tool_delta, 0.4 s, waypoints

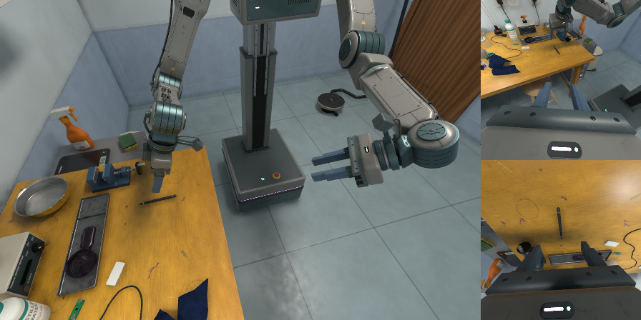R -259 507 394, -39 92 -11, 25 -1 -97, 80. L 168 404 329, -84 52 17, 23 5 97, 40. Camera 625, -2 75 67, 100 3 0

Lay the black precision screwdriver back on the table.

R500499498501501500499 L500500501500500500500
